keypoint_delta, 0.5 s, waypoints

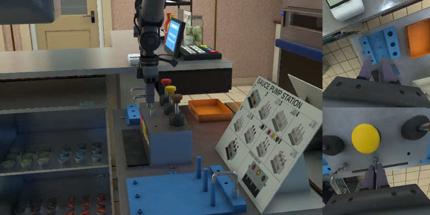R -47 383 1290, -1 100 0, 15 0 -99, 10. L -73 287 1680, 0 100 0, 93 0 -36, 26. Base. Camera 561, -1 31 95, 100 2 0

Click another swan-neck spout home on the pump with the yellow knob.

R500499500498500516502500484 L499499501 B500500500
